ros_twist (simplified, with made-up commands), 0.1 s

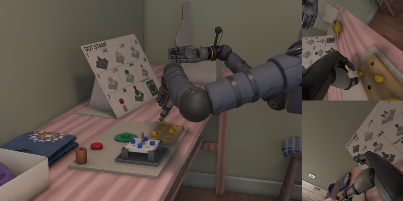R 597 -227 260, 14 99 6, 99 -14 -3, 96, tips 15 -12 123, 21 106 124, 4 106 125, -13 107 122, -28 104 102. L 563 59 65, 39 5 -92, -12 99 0, 9, tips 15 -30 125, 16 -64 126, 7 -44 74, -10 -41 66, -21 -39 59. Base. Camera -49 1543 562, 39 -88 -26, -91 -41 0

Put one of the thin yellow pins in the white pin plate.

right_twist: {linear: {x: 0.000, y: 0.000, z: 0.000}, angular: {x: 0.00, y: 0.00, z: 0.00}}
right_gripper: {position: 0.096}
right_thumb: {thumb_x: 0.000, thumb_y: 0.000, thumb_z: 0.000}
right_index: {index_x: 0.000, index_y: 0.000, index_z: 0.000}
right_middle: {middle_x: 0.000, middle_y: 0.000, middle_z: 0.000}
right_ring: {ring_x: 0.000, ring_y: 0.000, ring_z: 0.000}
right_little: {little_x: 0.000, little_y: 0.000, little_z: 0.000}
left_twist: {linear: {x: 0.004, y: -0.007, z: -0.050}, angular: {x: 0.00, y: 0.00, z: 0.00}}
left_gripper: {position: 0.009}
left_thumb: {thumb_x: 0.000, thumb_y: 0.000, thumb_z: 0.000}
left_index: {index_x: 0.000, index_y: 0.000, index_z: 0.000}
left_middle: {middle_x: 0.000, middle_y: 0.000, middle_z: 0.000}
left_ring: {ring_x: 0.000, ring_y: 0.000, ring_z: 0.000}
left_little: {little_x: 0.000, little_y: 0.000, little_z: 0.000}
cmd_vel: {linear: {x: 0.000, y: 0.000}, angular: {z: 0.00}}
